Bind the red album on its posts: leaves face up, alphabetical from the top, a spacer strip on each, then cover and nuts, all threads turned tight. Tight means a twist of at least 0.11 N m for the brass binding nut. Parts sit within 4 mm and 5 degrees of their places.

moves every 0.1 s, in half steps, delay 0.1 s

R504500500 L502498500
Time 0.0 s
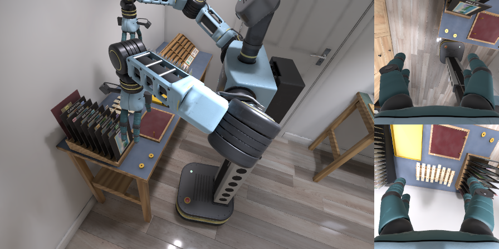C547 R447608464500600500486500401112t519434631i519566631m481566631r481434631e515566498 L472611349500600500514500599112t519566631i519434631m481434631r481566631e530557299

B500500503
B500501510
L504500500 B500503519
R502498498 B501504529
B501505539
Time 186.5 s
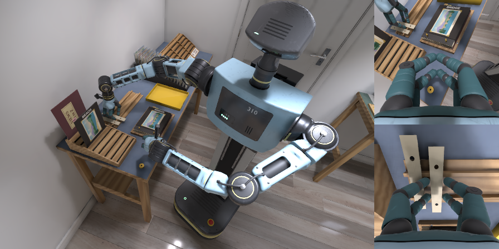C547 R411707447500600500532500595023t519480631i519520631m481520631r481480631e483630465 L476681384474566571596523514000t519506630i519493630m481494630r481507630e557633308

Rt500505500i500495500m500499500r500501500
Rt500502500i500500499
Rt500502499i500494498m500494498r500507498
Rt500504498i500490496m500490496r500511496
hold
Rt500504499m500492498r500509497
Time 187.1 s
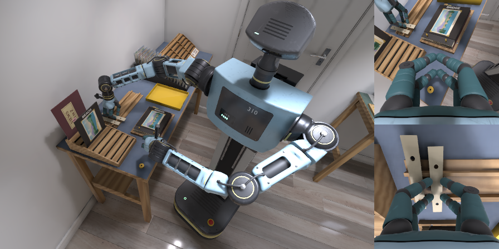C547 R411707447500600500532500595009t519486630i519512630m481512630r481488630e483630465 L476681384474566571596523514000t519506630i519493630m481494630r481507630e557633308

Rt500503499i500494498m500493498r500507497
R504496500t500504499i500492498m500492498r500509497
R504490500i500491496m500491496r500510496
R508476499t500505498m500490496r500511496
R512458497i500491496
R535450489
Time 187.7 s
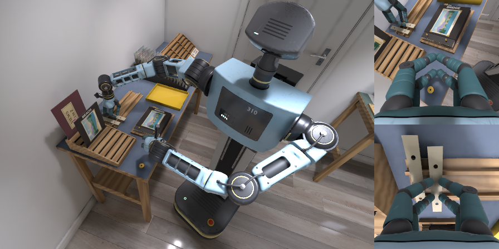C547 R412705447500600500532500595007t519488630i519511630m481511630r481488630e484630466 L476681384474566571596522514000t519506630i519493630m481494630r481507630e557633308

R566452480
R603460469e581528537
R630468459e604546531
R649472455e616552524
R655476451e622554511
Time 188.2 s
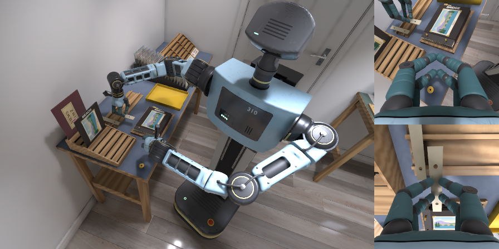C547 R430696441499600500531500595007t519488630i519511630m481512630r481489630e497633472 L476681384474566571596522514000t519506630i519493630m481494630r481507630e557633308

R655478449e616540506
R651480447
R631486447
R603494449
R568506458
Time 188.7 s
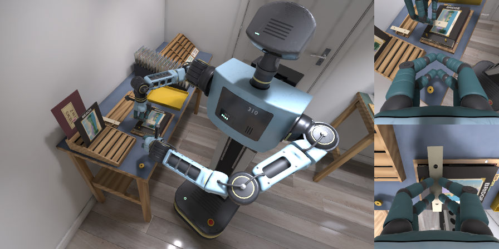C547 R460692430499600501532500595007t519488630i519511630m481512630r481489630e521640475 L476681384474566571596523514000t519506630i519493630m481494630r481507630e556633308

R539516469
R518520481
R509516491
R504510496
hold
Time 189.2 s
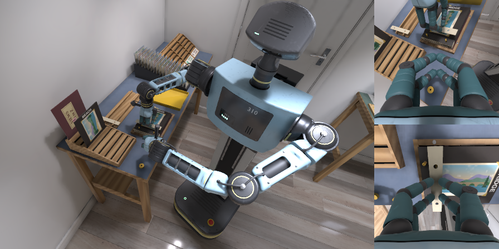C547 R466695425500600500532500595007t519488630i519511630m481512630r481489630e525640475 L476681384474566571596523514000t519506630i519493630m481494630r481507630e556633308

hold
hold
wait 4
R497502488500502500500
R492504475498504500500
R489504469
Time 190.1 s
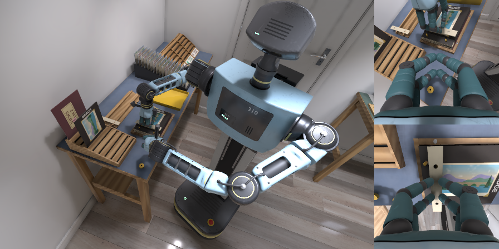C547 R466696424500600500532500595007t519488630i519511630m481512630r481489630e524641474 L476681384474566571596523514000t519506630i519493630m481494630r481507630e556633308

R492504473
R496506482
R499510490
R502514496
R502516500
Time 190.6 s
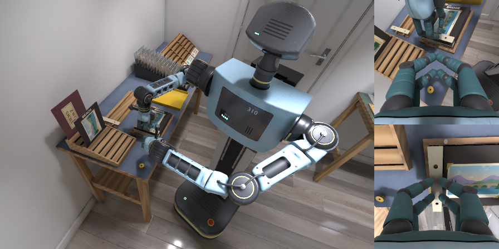C547 R464698419500600499533501594007t519488630i519511630m481512630r481489630e519643473 L476681384474566571596523514000t519506630i519493630m481494630r481507630e556633308

R502516500
R502514500
hold
hold
hold
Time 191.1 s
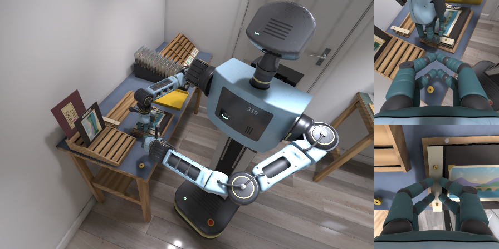C547 R464701419500600499533501594007t519488630i519511630m481512630r481489630e519643472 L476681384474566571596523514000t519506630i519493630m481494630r481507630e556633308

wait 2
R502502500
hold
R502504500
hold
R504502500
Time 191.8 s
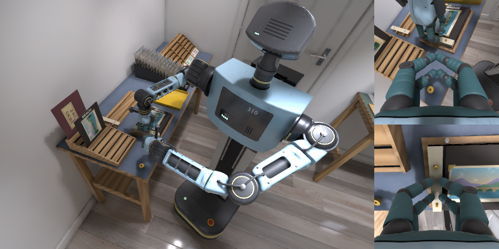C547 R464702419500600499533501594007t519488630i519511630m481512630r481489630e520643472 L476681384474566571596523514000t519506630i519493630m481494630r481507630e556633308

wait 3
Rt500504499i500492497m500492497r500510496
Rt500501500i500497499m500497499r500504498
R502494500t500497501i500503501m500502501r500498500
R502486500t500496501i500505501m500504501r500495501
R498468504500504500500t500496501i500506501m500505501
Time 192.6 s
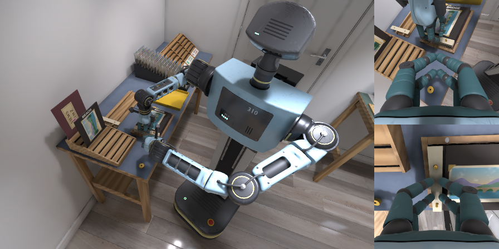C547 R464702419500600499533501594008t519487630i519511630m481512630r481488630e520643472 L476681384474566571596523514000t519506630i519493630m481494630r481507630e556633308

R489446507500508500500i500504501
R471422515500520498500
R444400525502534498500m500501500e455510488
R419382535502546498500e426490494
R402372540502556498500e403456506
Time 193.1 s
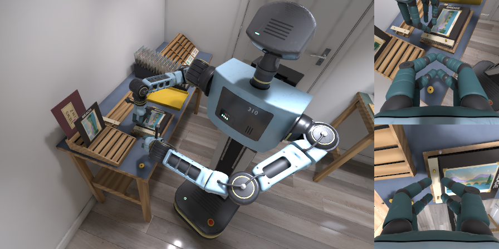C547 R458687423501600499546500589016t519484631i519516631m481516631r481484631e516643472 L476681384474566571596523514000t519506630i519493630m481494630r481507630e556633308

R394366543502562498500e393430511
R392362543502564498500e393418505
R390364537502564498500e394422491
R393372527502566500500e398426477
R398396501502570500500e402428467
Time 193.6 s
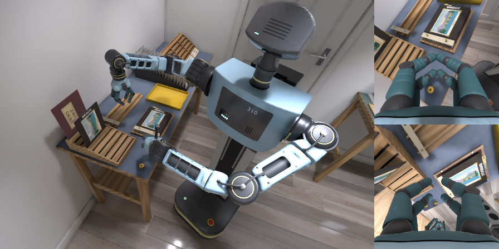C547 R435659432503600500580498560016t519484631i519516631m481516631r481484631e495631473 L476681384474566571596523514000t519506630i519493630m481494630r481507630e557633308

R406426468502574500500e407424460
R413456434502578498500e412416452
R420478409502580498500
R423490397502582500500
R427498395502580500500
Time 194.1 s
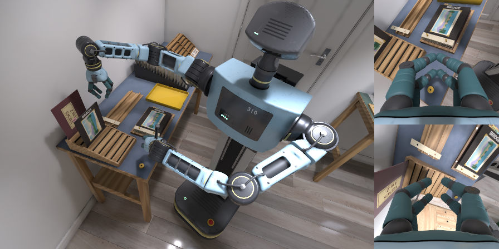C547 R415647421505600499599495509016t519484631i519516631m481516631r481484631e475614464 L476681384474566571596523514000t519506630i519493630m481494630r481507630e557633308

R436504404502568502500
R449510419502550502500
R465512439500530502500
R481512460
R492508477
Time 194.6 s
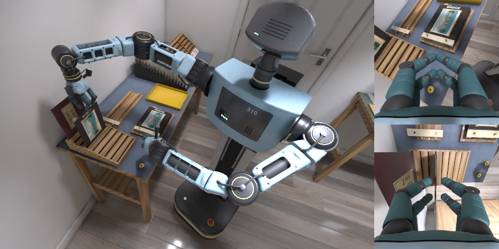C547 R403649403506600499595494470016t519484631i519516631m481516631r481484631e464597448 L476681384474566571596523514000t519506630i519493630m481494630r481507630e557633308

hold
R502500498500502502500
hold
hold
hold
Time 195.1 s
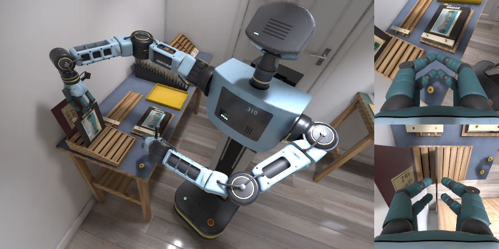C547 R402650401505600499595495468016t519484631i519516631m481516631r481484631e463595446 L476681384474566571596523514000t519506630i519493630m481494630r481507630e557633308

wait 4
R506506501t500502499i500496499m500497499r500504499
R508516501t500508497i500488496m500488496r500513495
R508526501t500503499i500495498m500495498r500505498
R506532501t500508497i500488495m500488495r500513495
R506530501t500499501i500499501m500500501r500500501
